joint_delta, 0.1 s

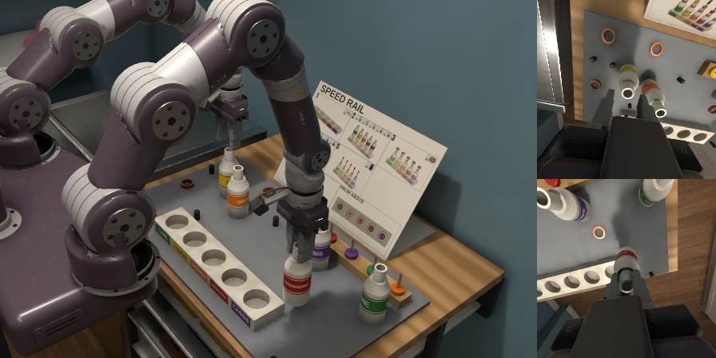R joints 4 30 17 111 -2 21 2, 413 -216 1046, 0 -1 -100, -7 -100 1, 24. L joints 3 54 7 76 0 43 0, 553 216 1030, -1 1 -100, 5 -100 -1, 43. Torso joints 870. Base. Camera -188 -831 1806, 53 63 -57, 78 -62 4

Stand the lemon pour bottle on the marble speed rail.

R418468505530518501480477 B500500500
